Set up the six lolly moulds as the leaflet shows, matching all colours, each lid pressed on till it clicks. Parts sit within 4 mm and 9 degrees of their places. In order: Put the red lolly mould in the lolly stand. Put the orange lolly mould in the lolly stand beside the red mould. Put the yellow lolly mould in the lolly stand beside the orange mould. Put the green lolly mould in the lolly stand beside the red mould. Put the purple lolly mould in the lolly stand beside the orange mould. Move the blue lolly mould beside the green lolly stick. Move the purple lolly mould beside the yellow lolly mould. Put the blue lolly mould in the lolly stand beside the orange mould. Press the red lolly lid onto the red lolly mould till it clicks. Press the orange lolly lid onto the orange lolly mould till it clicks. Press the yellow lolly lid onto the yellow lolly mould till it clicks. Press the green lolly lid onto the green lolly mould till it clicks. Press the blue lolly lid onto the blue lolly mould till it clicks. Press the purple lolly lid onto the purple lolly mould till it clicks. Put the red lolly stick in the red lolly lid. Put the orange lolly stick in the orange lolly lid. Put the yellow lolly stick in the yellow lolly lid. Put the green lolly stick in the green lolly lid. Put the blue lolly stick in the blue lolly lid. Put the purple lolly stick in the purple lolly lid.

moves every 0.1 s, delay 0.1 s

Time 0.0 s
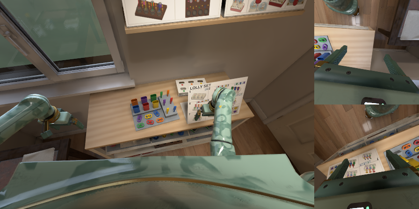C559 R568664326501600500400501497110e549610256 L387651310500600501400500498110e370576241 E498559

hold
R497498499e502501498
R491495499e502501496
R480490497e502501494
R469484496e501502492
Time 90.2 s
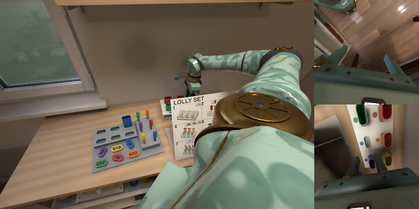C543 R541618390499600501488499599042e585539336 L378656183500600501441500419110e412568127 E446543

R447494484500496500500
R448496484500496500500
R448497484500496500500
R447498484500496501500
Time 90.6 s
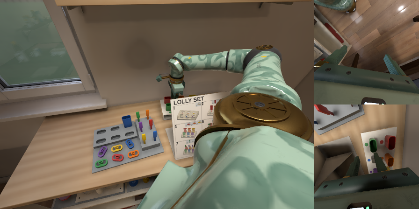C543 R518616383500600501482499598042e577540342 L378656183500600501441500419110e412568127 E446543

R448499484499496501500
R448500484499496500500
R448501484500496500500e461503516
R448502484500496501500
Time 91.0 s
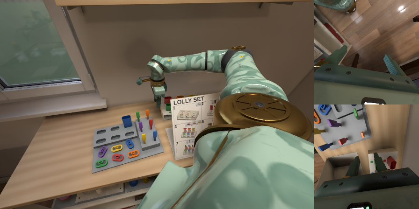C543 R495616376500600500476500597042e563543350 L378656183500600501441500419110e412568127 E446543

R448502485500497501500
R449505485500497500500
R450507485
R451510485500498501500
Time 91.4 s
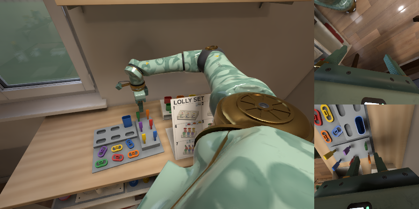C543 R472617370500600500472500596042e544545355 L378655183500600501441500419110e412568127 E446543

R459512487
R471513491
R484512495
R493509498
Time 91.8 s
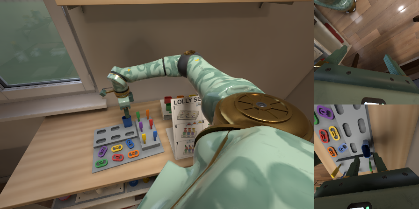C543 R457623365499600499471500596042e527549356 L378655183500600501441500419110e412568127 E446543

R498506500
hold
hold
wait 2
R501506500
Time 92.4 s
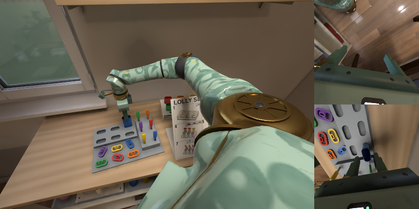C543 R455625365499600500471500596042e525550355 L378655183500600501441500419110e412568127 E446543

R501513500
R500519500
R500520499
R500516499
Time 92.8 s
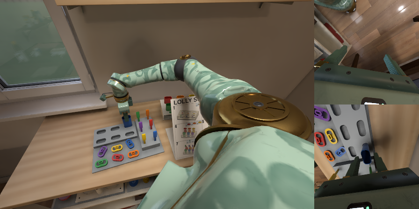C543 R455630365499600499471500596042e524553355 L378655183500600501441500419110e412568127 E446543

R500510500
hold
hold
R501500500500500500460
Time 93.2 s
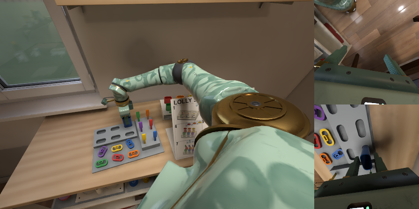C543 R455635365499600499471500596042e523555354 L378655183500600501441500419110e412568127 E446543

R501500500500500500460
R500500500500500500470
hold
hold
hold
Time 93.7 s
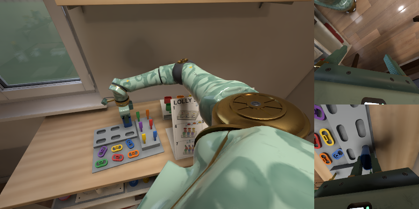C543 R455635365499600499471500596024e523555354 L378655183500600501441500419110e412568127 E446543

R500496500
R500491500
R501484500
R501477499
R501465500
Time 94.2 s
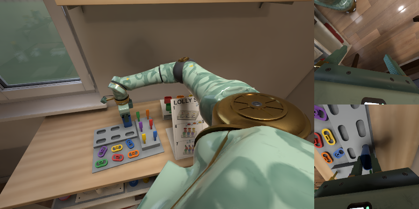C543 R455632365499600500471500596024e524553355 L378655183500600501441500419110e412568127 E446543

R502454500
R505447501500501500500
R509445503
R518449506500502499500
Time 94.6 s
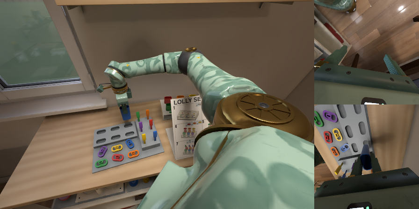C543 R456613365498600500471499596024e528545356 L378655183500600501441500419110e412568127 E446543

R527453509500503499500
R537463512500503499500
R546474515499503499500
R551484517499504499500
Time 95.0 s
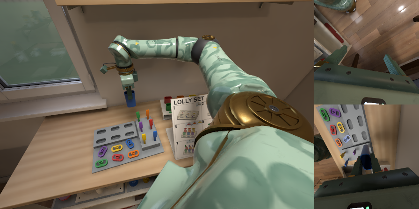C543 R467593369498600501474499597024e539537356 L378655183500600501441500419110e412568127 E446543

R553493518500504499500
R554500518500504499500
R554505518500504499500
R554509518500503499500
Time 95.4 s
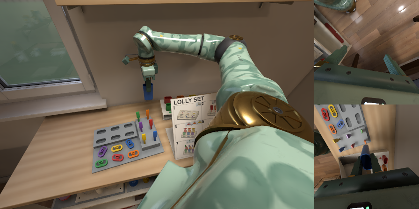C543 R489589376499600500480499598024e558537352 L378655183500600501441500419110e412568127 E446543

R553513518500503499500
R551516517500504500500
R550519517500503500500
R549523517501503499500
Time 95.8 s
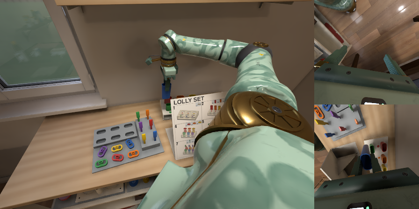C543 R512595384499600500485500599024e573539345 L378655183500600501441500419110e412568127 E446543

R546527516
R540532513500502500500
R533535511
R521532507e503505497 Le500499500
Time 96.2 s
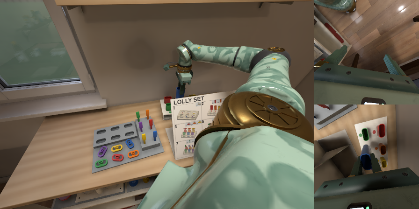C543 R532607390499600500488500599024e581541339 L378655183500600501441500419110e412568127 E446543

R510526503
R503517501
R501511499
R500504500
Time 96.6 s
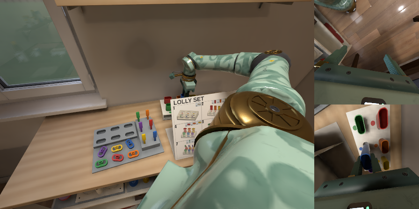C543 R538619392499600500489500599024e582542339 L378656183500600501441500419110e412568127 E446543

R500501500
hold
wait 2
R500503500
R499507500
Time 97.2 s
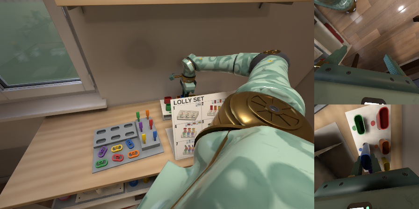C543 R538620392499600501489499599024e581542339 L378656183500600501441500419110e412568127 E446543

R499510500
R500513500
R500518499
R500521499
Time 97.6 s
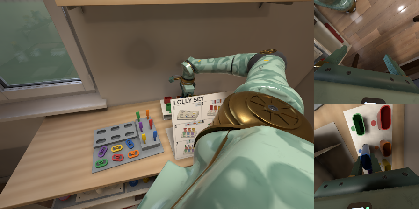C543 R538624392500600500489500599024e580542340 L378656183500600501441500419110e412568127 E446543

R500520500
R500517500
R500512500
R500507500
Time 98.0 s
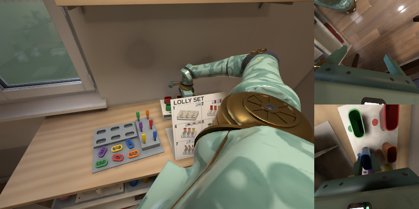C543 R538633392499600500489499599024e576543342 L378656183500600501441500419110e412568127 E446543

R500503499
hold
hold
hold
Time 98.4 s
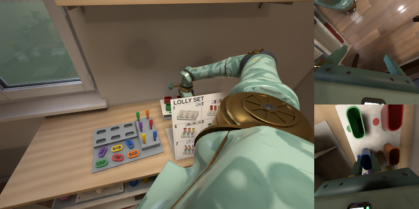C543 R537635392499600501489499599024e576543343 L378656183500600501441500419110e412568127 E446543

R500500500500500500518
hold
hold
hold
R501497500
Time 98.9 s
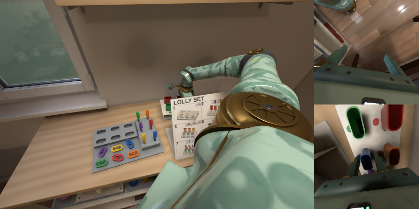C543 R537635392499600501489499599042e576543343 L378656183500600501441500419110e412568127 E446543

R501493500
R500485500
R500475499
R492469500
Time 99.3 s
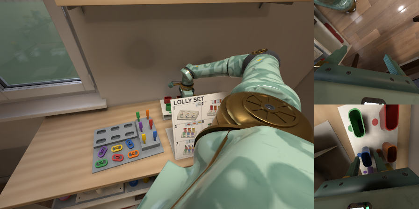C543 R538631392499600501489499599042e577543342 L378656183500600501441500419110e412568127 E446543

R479469500
R465474498
R454481494499501500500
R450488488
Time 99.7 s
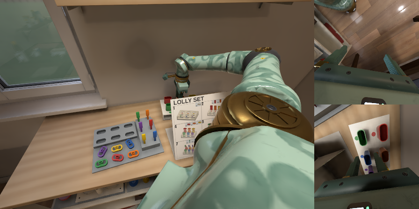C543 R527619392499600501489499599042e577542342 L378656183500600501441500419110e412568127 E446543

R450492484500502500500
R450495480500502500486
R451498477500503500500e472496514
R453500474500503500500
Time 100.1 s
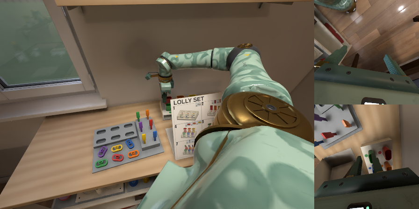C543 R505616385500600500492500600028e566541349 L378656183500600501441500419110e412568127 E446543

R453501472500503501500
R456504469500503501500
R458505467500503500500
R460506465500502500500
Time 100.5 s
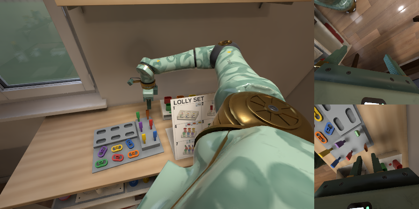C543 R485617372499600500497500600028e553540354 L378656183500600501441500419110e412568127 E446543

R462507463500503501500e468501505
R464508461500503501500e466501504
R466509460500503501500
R468511459
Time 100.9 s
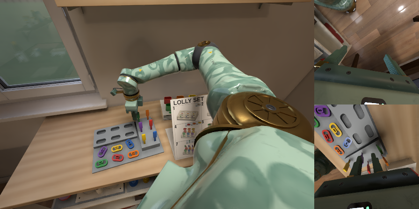C543 R468620356500600500501500600028e538541356 L378656183500600501441500419110e412568127 E446543

R471513456500502500500
R474515455500503500500
R478517455
R482520455500501501500
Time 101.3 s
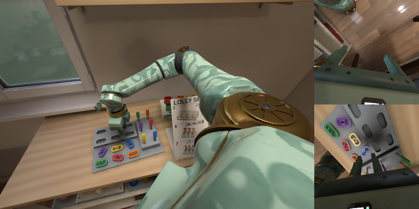C543 R455627337500600501505499600028e522545356 L378656183500600501441500419110e412568127 E446543

R486523458
R491523466
R496521478
R499516488
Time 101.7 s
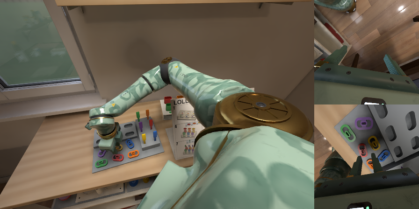C543 R450636321500600501506499600028e510553352 L378656183500600501441500419110e412568127 E446543

R500511495
R501506498
R501502500
hold
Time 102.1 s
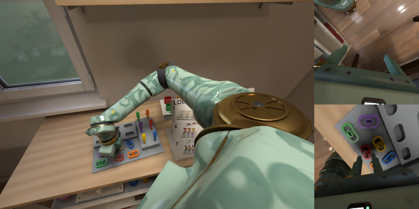C543 R450641318499600500506500600028e508556351 L378656183500600501441500419110e412568127 E446543

hold
R500500500
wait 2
R500504500499500500500
R499510499
R499514499
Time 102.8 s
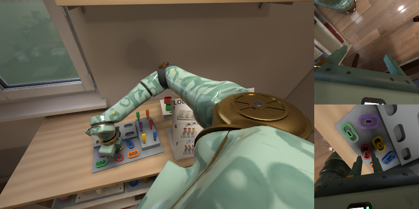C543 R450642319499600500506500600028e508557351 L378656183500600501441500419110e412568127 E446543

R500515499
R501512500
R501508500
R500503500
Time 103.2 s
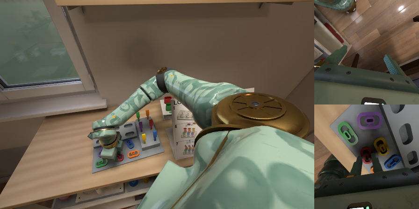C543 R450648318500600499506501600028e507560349 L378656183500600501441500419110e412568127 E446543

hold
hold
R500499500500499500472
hold
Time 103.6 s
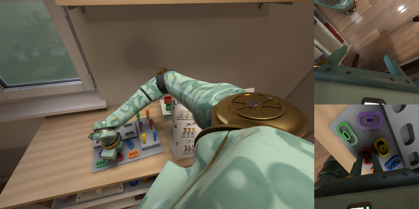C543 R450648318499600500506500600028e507561349 L378656183500600501441500419110e412568127 E446543

hold
hold
hold
hold
R501494500
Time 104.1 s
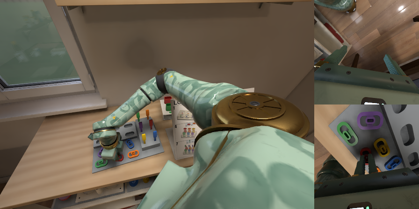C543 R450648318499600500505501600010e507561349 L378656183500600501441500419110e412568127 E446543

R501486500
R502475502
R505465506
R511459514e517472511
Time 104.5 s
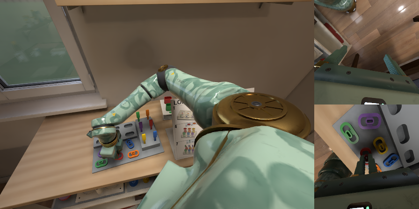C543 R450643319499600500505500600010e508557350 L378656183500600501441500419110e412568127 E446543

R517460522e527471512
R522464529500499499500e535474511
R525470534500498499500
R528476538500498499500
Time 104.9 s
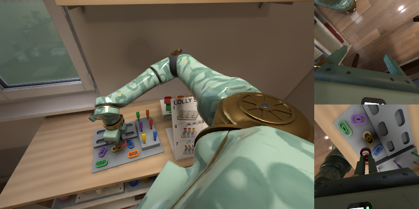C543 R456626327499600500504500600010e519546355 L378656183500600501441500419110e412568127 E446543

R530481539500497499500
R531485540500497499500
R531488541500498499500
R531490542500498499500
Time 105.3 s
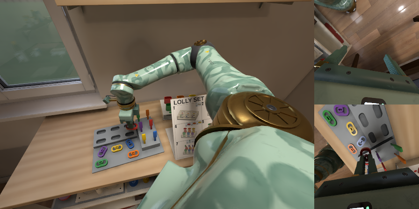C543 R469617344499600500500500600010e537540356 L378656183500600501441500419110e412568127 E446543

R531492542500497499500
R531494542501497500500
R531495542501497500500
R531497542500497499500
